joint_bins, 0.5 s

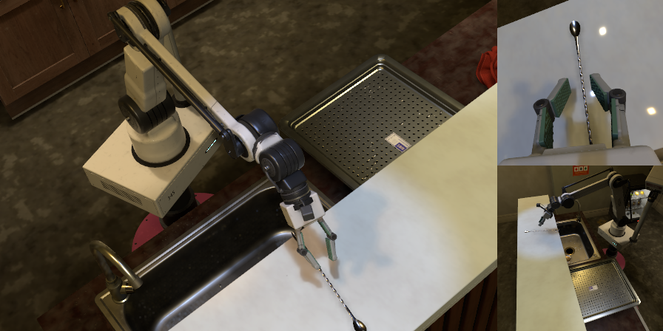R joints 18 22 105 -10 53 -163, 796 -286 573, 53 -32 -78, -52 -86 0, 30. Torso joints 264. Camera 1257 -974 1941, -43 47 -77, 84 53 -14

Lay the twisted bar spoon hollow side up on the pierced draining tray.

128 137 146 128 127 128 61 128
